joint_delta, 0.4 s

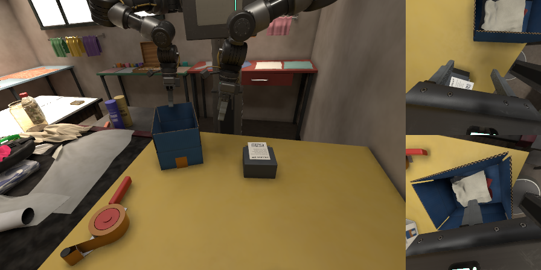R joints 89 22 -118 121 -69 -27 75, 438 -178 1028, 21 -3 -98, -91 -38 -19, 0. L joints 87 17 -108 94 -58 -7 88, 530 67 1045, 9 -21 -97, -98 -21 -5, 85. Torso joints 944. Base. Camera 1167 187 1366, -80 -25 -54, -25 97 -8

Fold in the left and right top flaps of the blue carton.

R461602470649526307512501 L460426531428524475550525 T501 B500500500
